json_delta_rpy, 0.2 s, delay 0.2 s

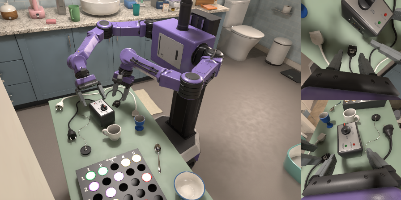R 603 -2 63, -1 74 -67, 100 1 0, 94. L 480 29 60, 29 2 -96, 48 -87 12, 49. Base. Camera 925 791 742, -51 -59 -62, -79 61 6

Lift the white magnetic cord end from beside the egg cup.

{"right": {"position": {"x": -21.6, "y": 11.7, "z": 15.4}, "rotation": {"roll": -6.3, "pitch": 1.7, "yaw": -5.0}}, "left": {"position": {"x": 1.8, "y": 27.5, "z": 10.3}, "rotation": {"roll": -11.2, "pitch": -2.2, "yaw": -4.2}}}
